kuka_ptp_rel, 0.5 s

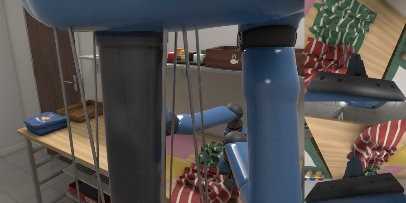R joints -28 -33 129 -7 -74 13, 304 -127 152, 39 7 -92, -25 97 -3, 2. L joints -34 23 72 -11 -76 -132, 574 -74 156, 37 -4 -93, 20 -97 12, 2. Torso joints 843. Base. Camera -517 -304 724, 80 51 -30, 53 -85 -2

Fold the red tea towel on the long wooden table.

R: PTP_REL {A1 16.85, A2 -6.03, A3 8.80, A4 6.22, A5 6.38, A6 -29.85}
R: GRIP(0.8)
L: PTP_REL {A1 4.51, A2 -5.10, A3 14.69, A4 0.96, A5 -5.00, A6 8.61}
L: GRIP(4.1)
